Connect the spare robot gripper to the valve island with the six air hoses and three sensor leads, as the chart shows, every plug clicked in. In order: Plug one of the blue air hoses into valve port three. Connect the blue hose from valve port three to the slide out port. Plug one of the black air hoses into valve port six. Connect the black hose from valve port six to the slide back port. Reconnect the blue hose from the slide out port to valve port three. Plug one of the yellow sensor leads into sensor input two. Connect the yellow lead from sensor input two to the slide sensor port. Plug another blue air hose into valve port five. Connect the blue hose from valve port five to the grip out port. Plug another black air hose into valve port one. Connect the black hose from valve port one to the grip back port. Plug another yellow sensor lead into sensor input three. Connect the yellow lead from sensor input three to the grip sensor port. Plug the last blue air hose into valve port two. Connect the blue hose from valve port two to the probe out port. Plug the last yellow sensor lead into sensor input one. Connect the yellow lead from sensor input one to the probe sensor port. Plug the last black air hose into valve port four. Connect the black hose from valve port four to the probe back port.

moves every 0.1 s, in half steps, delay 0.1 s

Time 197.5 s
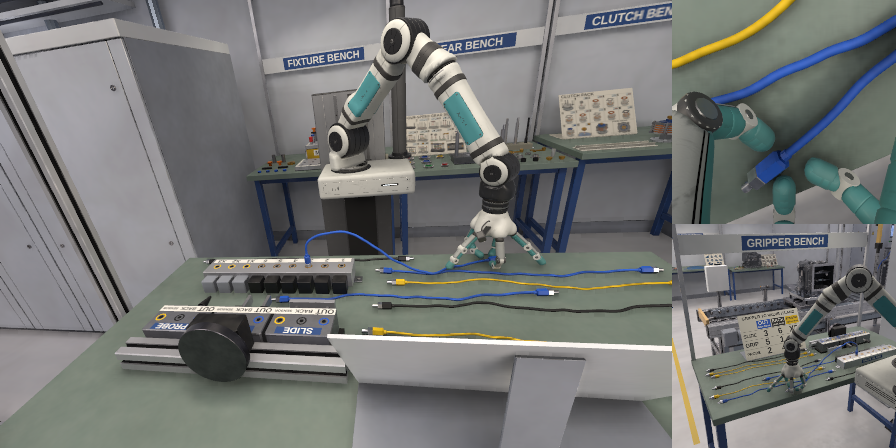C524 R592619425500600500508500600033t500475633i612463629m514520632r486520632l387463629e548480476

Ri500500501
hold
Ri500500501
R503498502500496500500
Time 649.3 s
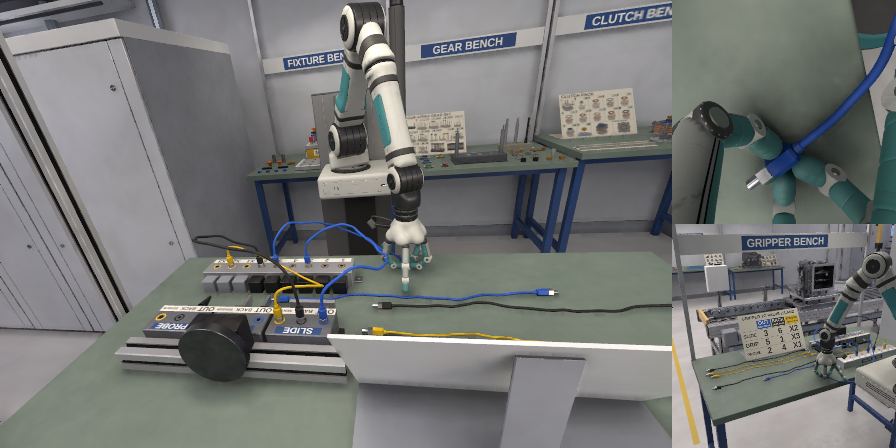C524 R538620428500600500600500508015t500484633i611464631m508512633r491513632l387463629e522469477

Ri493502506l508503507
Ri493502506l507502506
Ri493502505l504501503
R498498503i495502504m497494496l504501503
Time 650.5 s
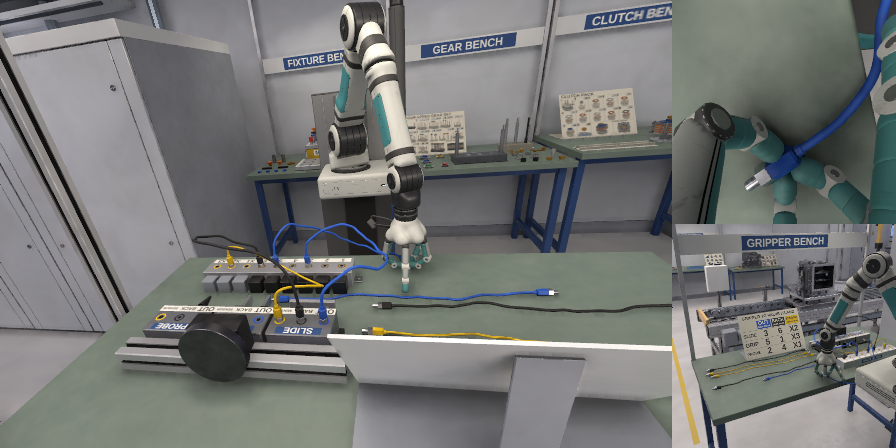C524 R538619428500600500600500508012t500486632i600467639m507512631r493512631l397467638e522469477

Rt500498500i511497491m503502501r498502501l492497493
Rt500497501i512496490m503503501r497503501
Rt500497500i509497492m503503501r497503501l493498493
Rt500498500l496499496
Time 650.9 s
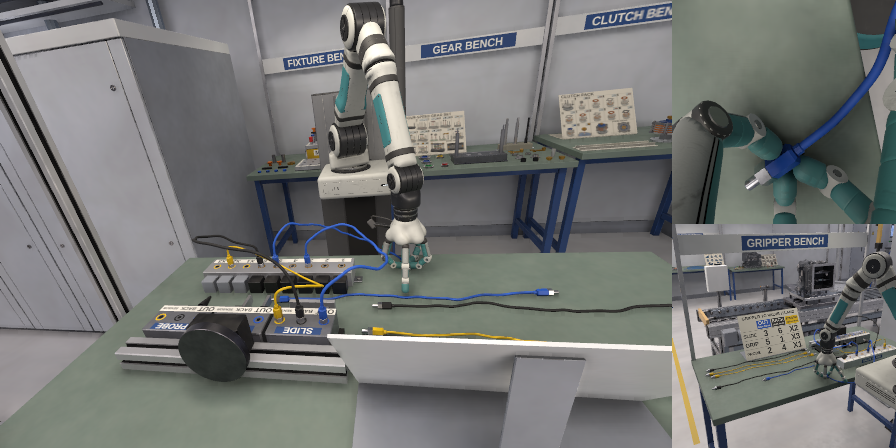C524 R538619428500600500600500508018t500483633i611464631m510514632r491514632l390464632e522469477

hold
R499496502
Rt500504500m498497500r502496500
Rt500505500m497496500r503495500
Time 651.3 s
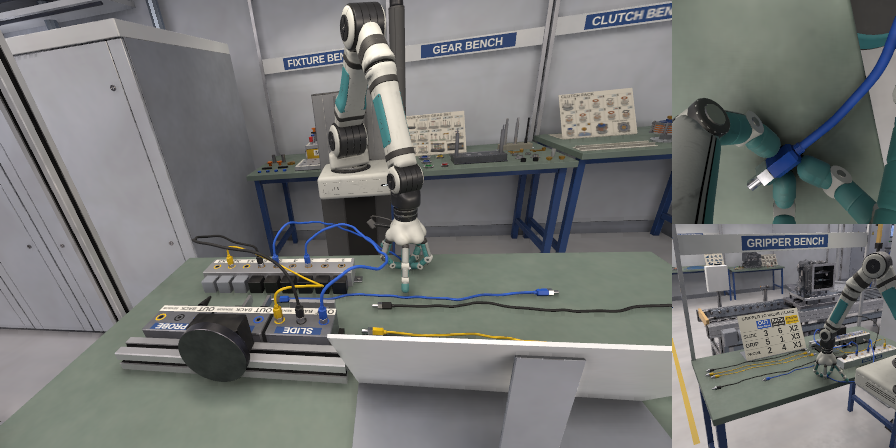C524 R538619428500600500600500508021t500481633i613463629m511515633r489515633l388464629e522469477

Rt500505500m497496500
Rt500499500m497495500r500500499
Rt500503498i498500502m499498498r502497497l501500501
Rt500507495i494502505m498496496r504495495l503501503
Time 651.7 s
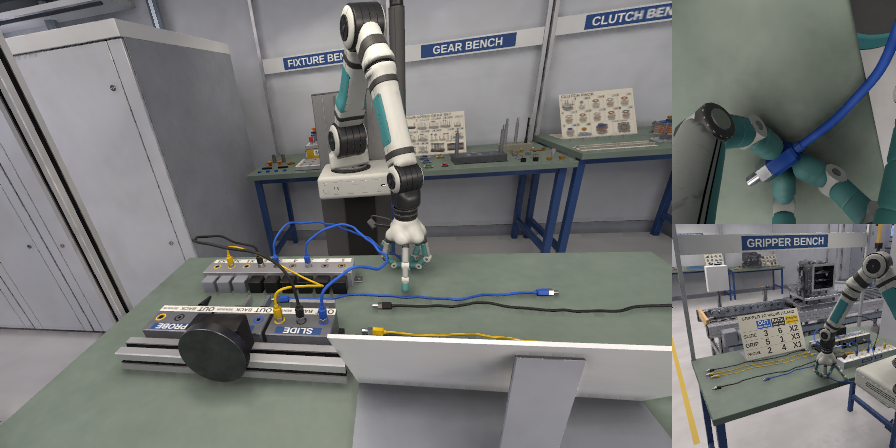C524 R538619428500600500600500508015t500484634i613463629m508511634r491513633l388463629e522469477

Rt500510493m497495494r505493495l506502505
Ri494502505r504494496l506502505
Ri494502505m496494495r504493495l506502505
Ri494502505l506502505
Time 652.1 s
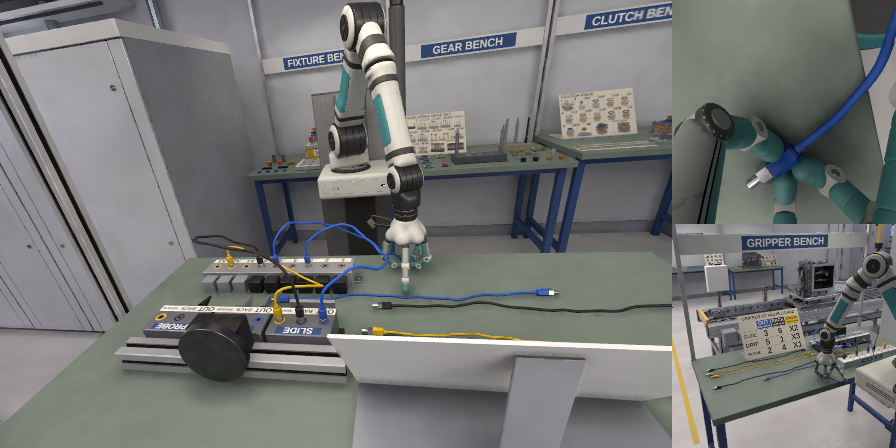C524 R538619428500600500600500508012t500486632i607465634m508512632r493512632l393465634e522469477

Ri494502504l506502504
Ri494502504l506502504
Ri494502504l506502504
Ri493502504l506502504
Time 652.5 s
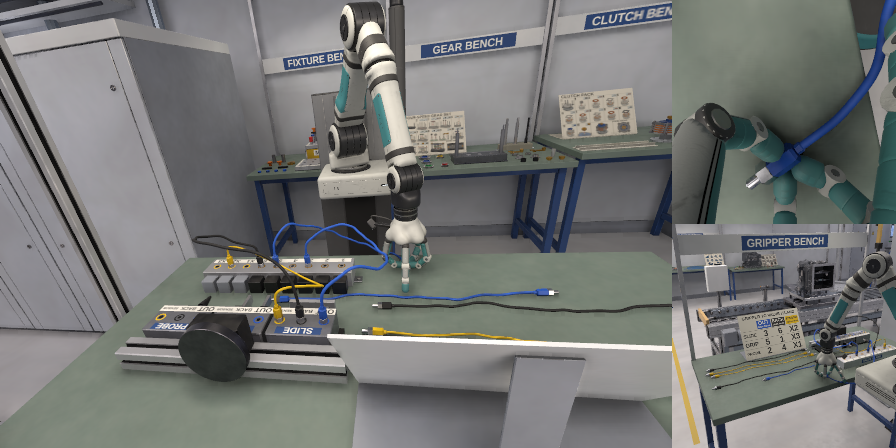C524 R538619428500600500600500508012t500486632i601467639m508512632r493512632l399467638e522469477

Ri493502504l507502504
hold
Ri493502504l507502504
R499500502
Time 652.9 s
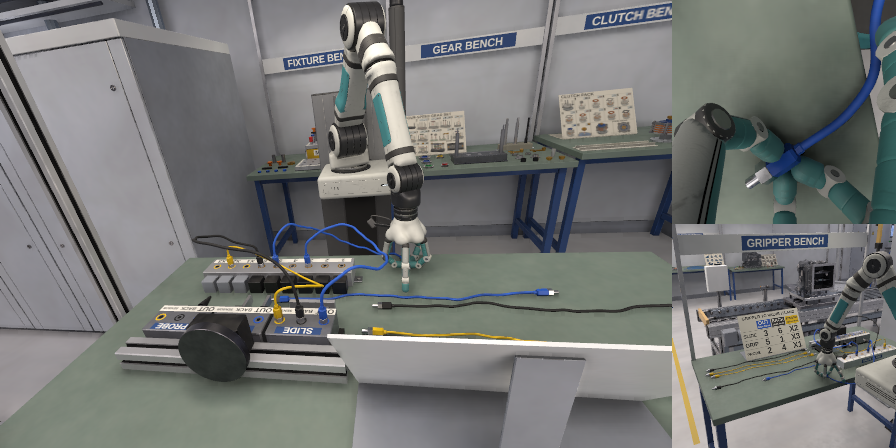C524 R538619428500600500600500508012t500486632i597468641m507512632r492512632l401468640e522468478

Rt500507495i495502503l505502503
Rt500503497i504499498m499496497r502497497l498500499
Rt500498499i513496491m502500499r498501499l493498495
Rt500496500i513496491m504502500r497503500l490497493
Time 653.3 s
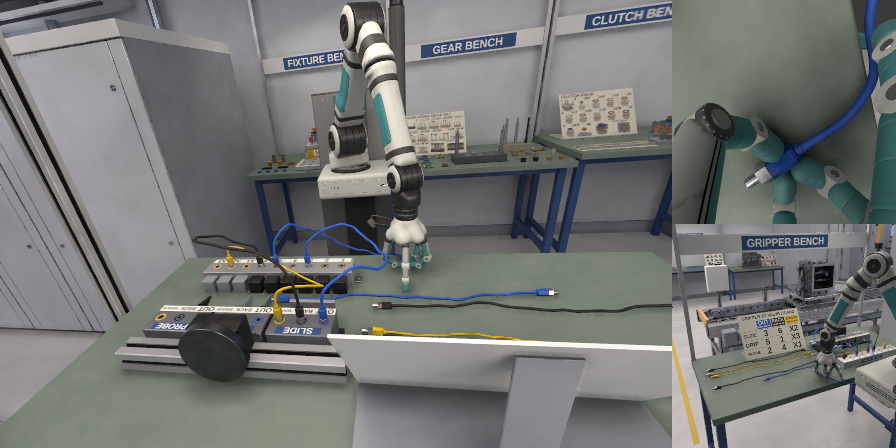C524 R538619428500600500600500508013t500485632i598468640m507512632r492512632l401468639e522469477

Rt500497501i513496490m504503501r497503501l490497492
Rt500498501i508498493m503503501r497503501l491497492
Rm501501501r499501501l494498495
R498498503l497499498
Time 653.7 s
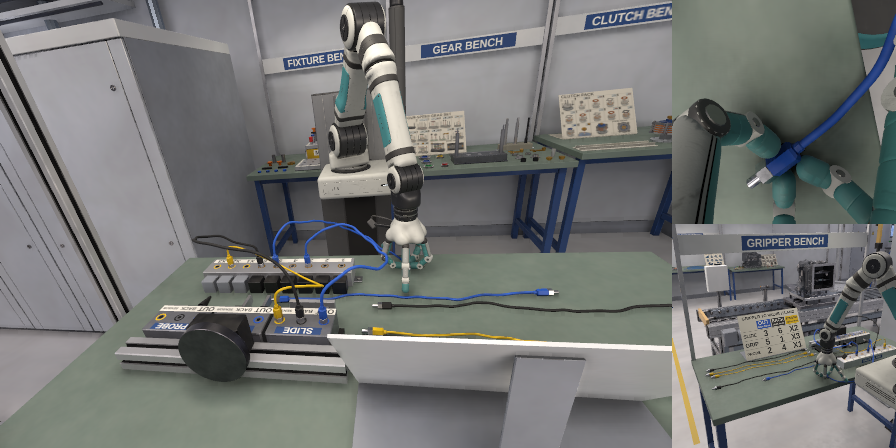C524 R538619428500600500600500508021t500481633i611464631m511515633r489515633l389464630e522469477

R498500503t500503500i501499498m498498500r502498500
Rt500505500m497496500r503496500
Rt500505500m497496500r503496500
Rt500501500m497496500
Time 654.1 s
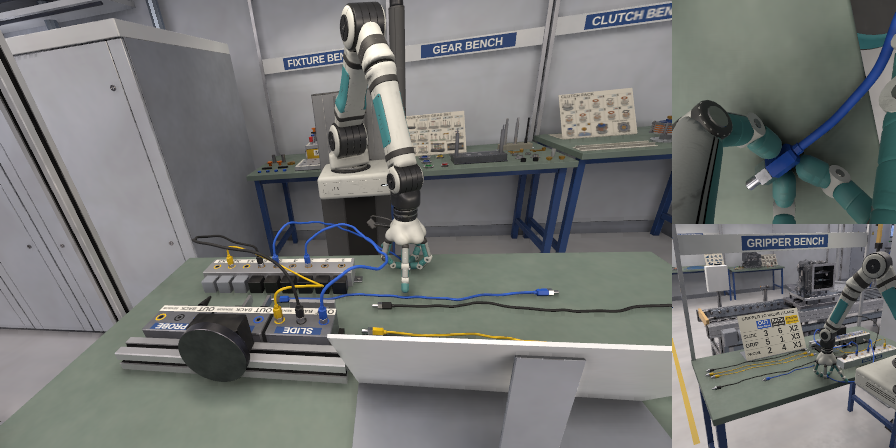C524 R538619428500600500600500508015t500485633i609464633m509512633r491513634l387463629e522469477

Rt500503498i503499497m498497498r502497498
Rt500507495i501500499m496495495r504495495l503501502
Rt500510493i498501502m495493494r505493494l506502505
R499498502i496502504l506502505
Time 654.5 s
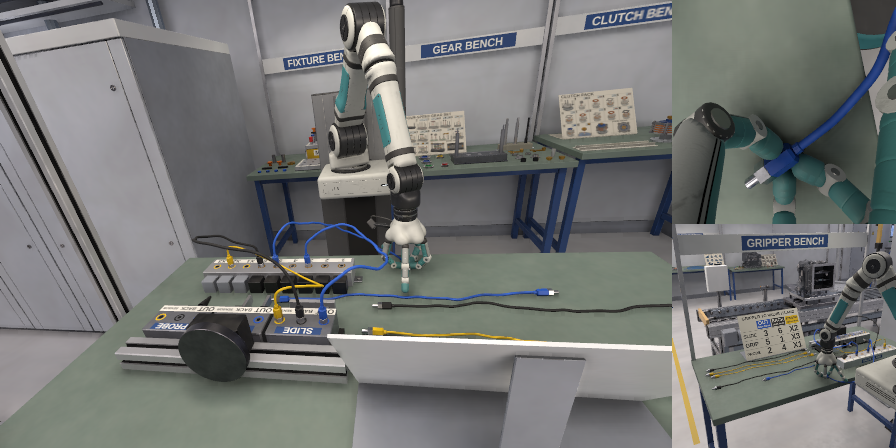C524 R538619428500600500600500508013t500485633i608465634m508511633r492512632l390464631e522469477

Ri495502504l506502505
Ri495502504l506502505
Ri496501503l506502504
Rl506502504
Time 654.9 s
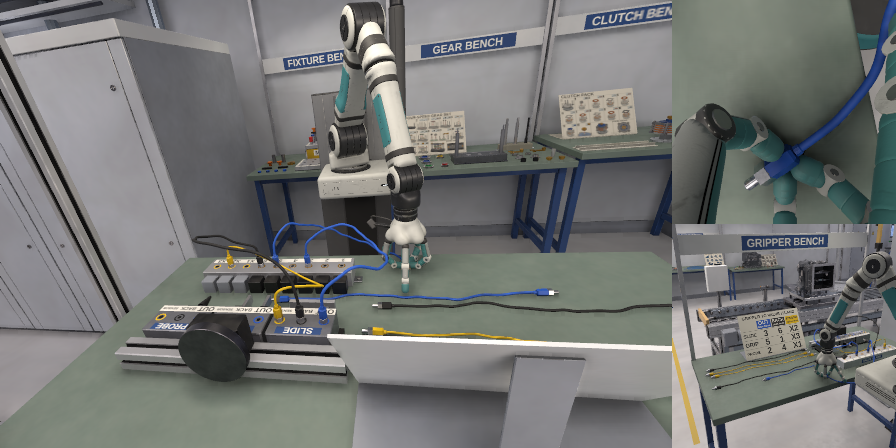C524 R538619428500600500600500508012t500486633i603466638m507511633r493512632l396466637e522469477

Ri497501502l506502504
Rl506502504
hold
Ri497501502m496493495l507502504
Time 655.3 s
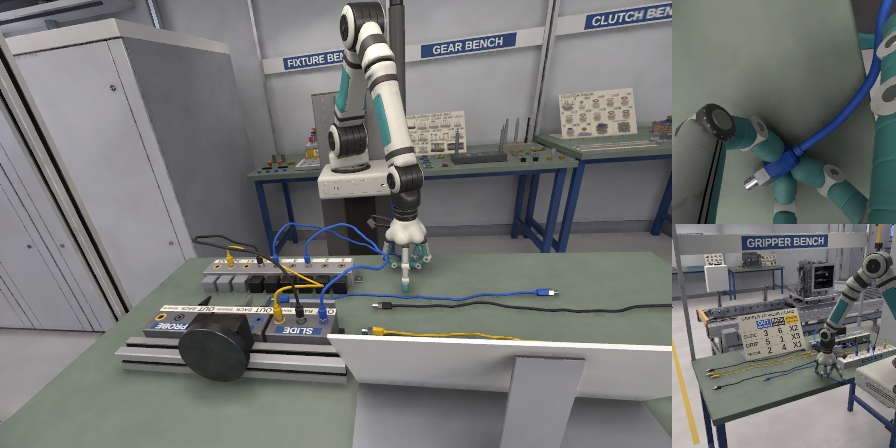C524 R538619428500600500600500508012t500486633i601467639m507511633r493512632l399467639e522469477

hold
R498496503t500511492i496501502m495491493r505491493
R498490503t500512491l507502504
R499482502501504498500i496501502m495491492
R499472502501510498500i495502503l507502504
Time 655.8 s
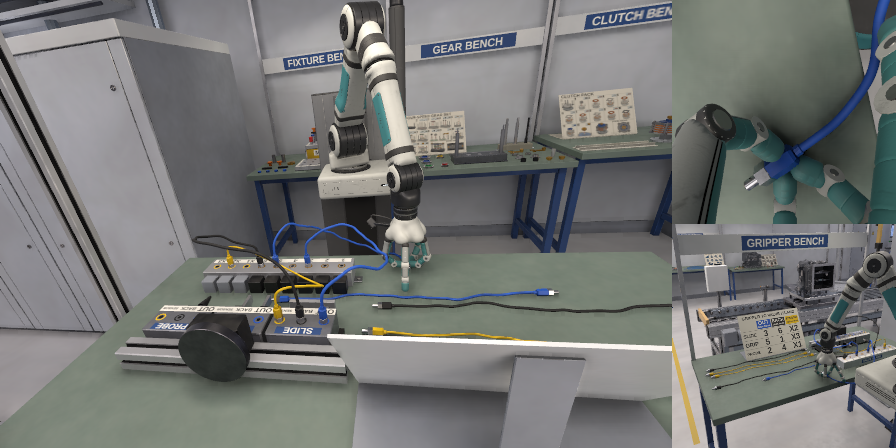C524 R537618428500600500600500507011t500486633i598468641m507511632r493512632l405469642e522468479

R498470503502522497500i494502503r505491493l505502503
R498472506505536496500
R499478504506552495500
R498484503506562495500i496501502
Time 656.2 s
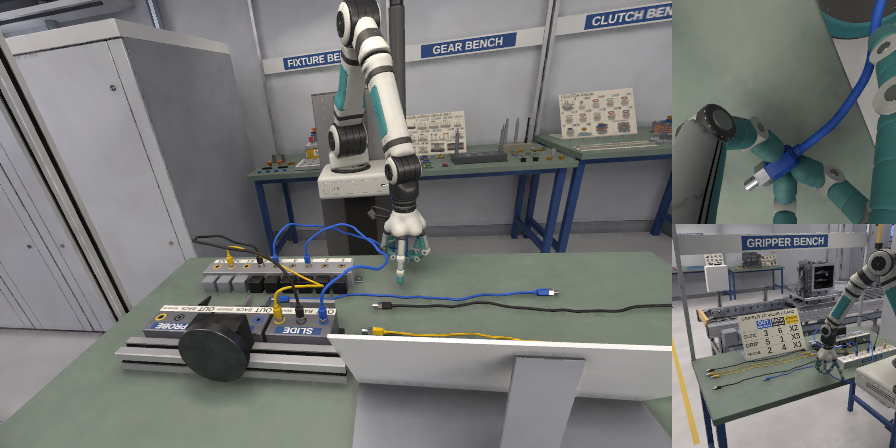C524 R538612429502600502599498486011t500486633i592470644m507511632r493511632l410471645e520465483

R496488505509568494500
R498488506511570496500
R498488506511570496500
R494490508508568496500
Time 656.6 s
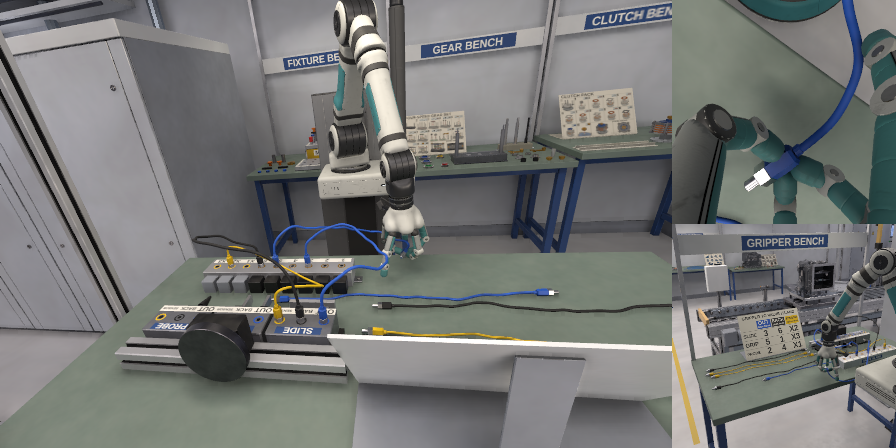C524 R538610429508599506580498440011t500486633i589470645m507511632r493512632l411471645e518465483

R490492507506568495500
R488494509504568495500
R486494509502570494500
R483494510500568493500
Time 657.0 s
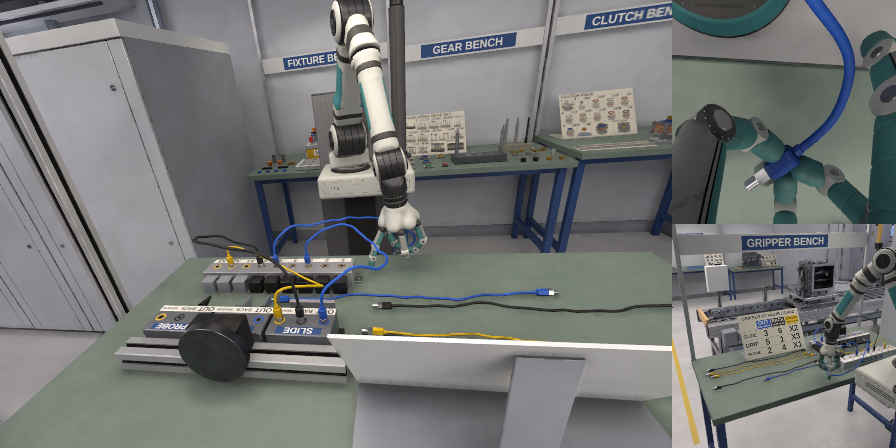C524 R536609431514599505539499408011t500486633i589471645m507511632r493512632l411471645e515463486

R477496510502564491500
R472496511502558491500
R461496505503544492500
R449496501502530494500
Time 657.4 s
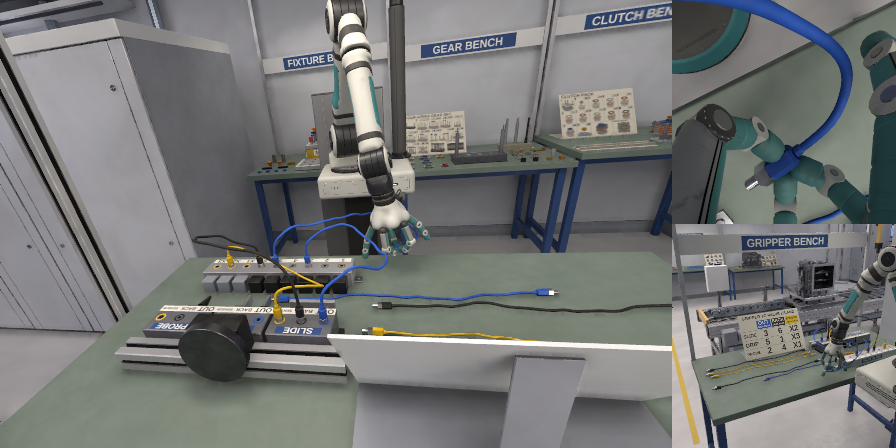C524 R531608432521598498494499400011t500486633i589471645m507511632r493512632l411471645e511461489

R443498492501516496500
R445502483500506497500
R451504475
R459504471
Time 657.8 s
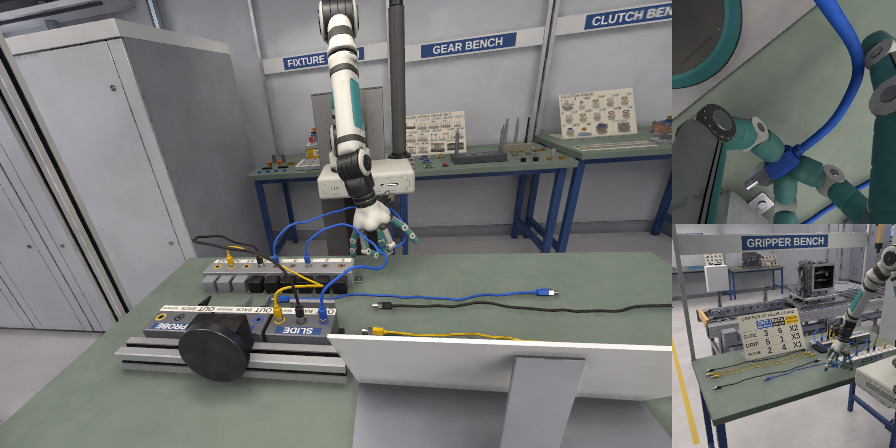C524 R520608429524597496483500401011t500486633i589471645m507511632r493512632l411471645e506462487

R472504477
R482502484
R490500493
hold
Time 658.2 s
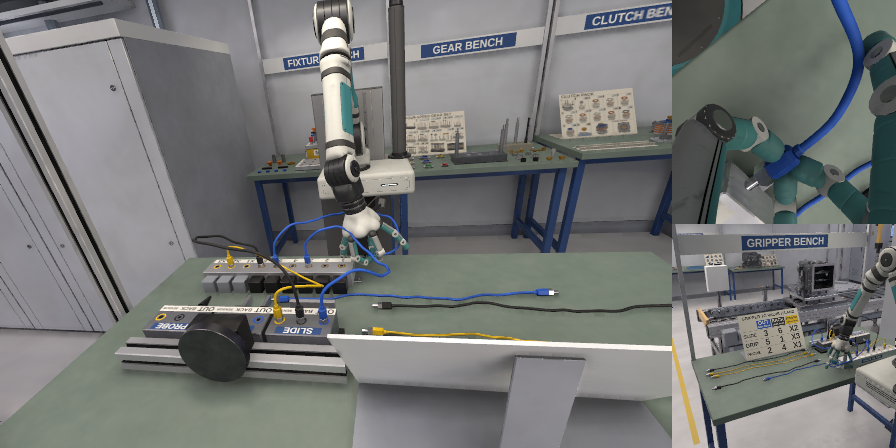C524 R514609425524597496484500401011t500486633i589471645m507511632r493512632l411471645e505464484

hold
R498498503
hold
R496506505499500502500
